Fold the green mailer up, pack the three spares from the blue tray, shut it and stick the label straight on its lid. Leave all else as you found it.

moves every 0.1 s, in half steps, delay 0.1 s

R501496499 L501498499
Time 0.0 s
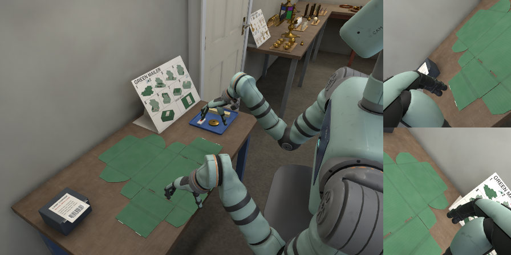C536 R521645466500600500409500542080t513490603i518589604m503590605e594651444 L494652373500600500591500458080t513510603i518411604m503411605e556656326

Le491502492
Le477502478
Le470502473
hold
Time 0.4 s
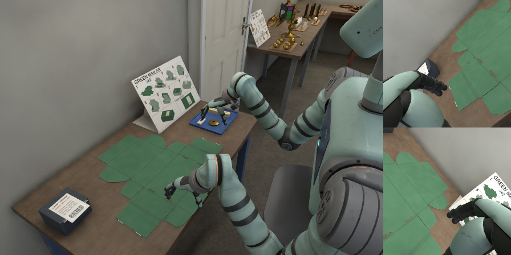C536 R522644466500600500409500542080t513490603i518589604m503590605e594651444 L494652373500600500591500458080t513510603i518411604m503411605e554656323

hold
hold
hold
B506496492
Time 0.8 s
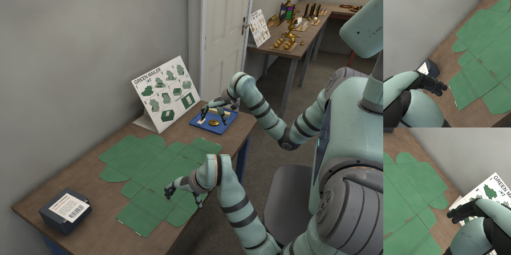C536 R521645466500600500409500542080t513490603i518589604m503590605e594651444 L494652373500600500591500458080t513510603i518411604m503411605e552656321

B518489476
B529483460
B534481455
B529483462
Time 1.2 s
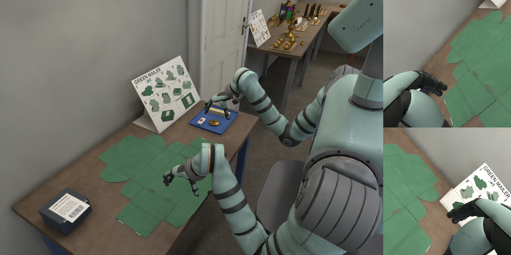C536 R526644479500600500413500550080t513490603i518589604m503590605e595651450 L490652388500600500587500450080t513510603i518411604m503411605e545656331

B517490478
hold
hold
hold
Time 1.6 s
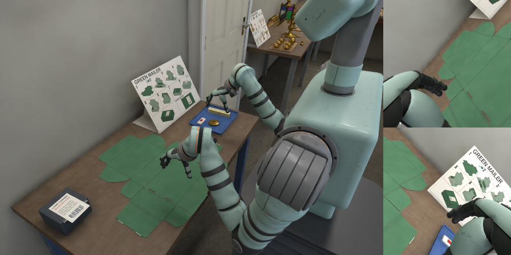C536 R528645492500600499416501555080t513490603i518589604m503590605e596651457 L487653403500600500584500445080t513510603i518411604m503411605e538657343

hold
hold
hold
hold
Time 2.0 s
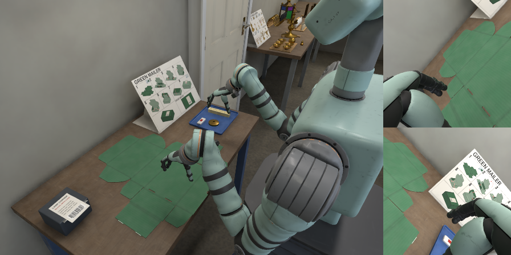C536 R528645490500600500416500555080t513490603i518589604m503590605e596651457 L487653401500600500584500445080t513510603i518411604m503411605e538656342

hold
L505494491
hold
R498504499 L500504500e482506490
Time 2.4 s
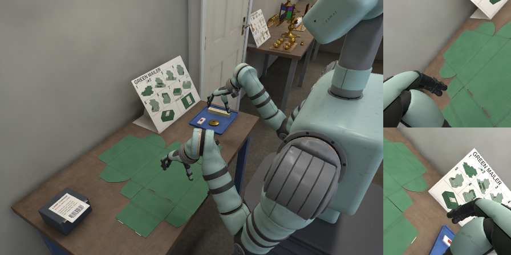C536 R528644490500600500416500555080t513490603i518589604m503590605e596651457 L488652401500600500584500445080t513510603i518411604m503411605e538656342

R499520502e500518506 L499520502e457520474
R500536500e502536510 L497536500e442534467
R500546497e504546511 L500546497e437540463
R500550497500500500500e507548511 L501550498e434536460
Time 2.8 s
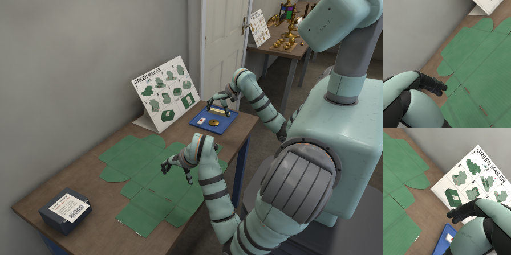C536 R528651490501600500416501555080t513490603i518589604m503590605e597655458 L487659401500600500584500445080t513510603i518411604m503411605e530660337

R501544498e505544512 L503546497e442532469
R503538497e506542515 L503538497e460536485
R503530497e503540521 L501530498e476540501
R503518500e500530528 L501518498e490540515
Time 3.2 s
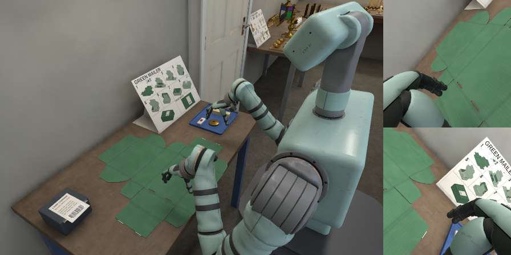C536 R528661490501600500416501555080t513490603i518589604m503590605e599665461 L487669401500600500584500445080t513510603i518411604m503411605e518668330

R503502500e504510527
R501494498e506496515
hold
L503498497
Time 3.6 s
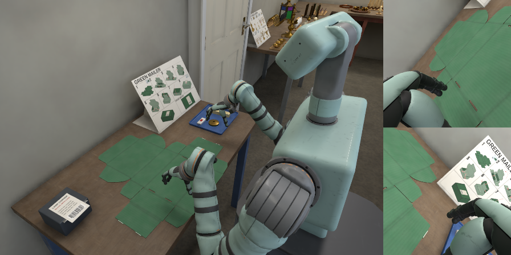C536 R528663490500600500416500555080t513490603i518589604m503590605e599669466 L487671401500600500584500445080t513510603i518411604m503411605e518674332

hold
E504498
E522488
E546475
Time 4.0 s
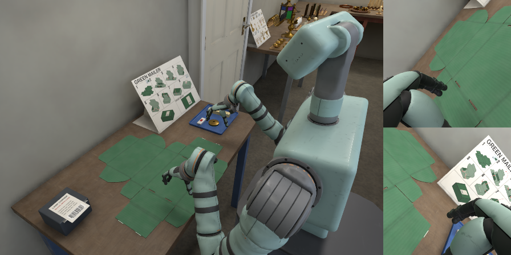C536 R528663490501600500416501555080t513490603i518589604m503590605e600668466 L487671401500600500584500445080t513510603i518411604m503411605e517673332

E564465
E561466
hold
hold
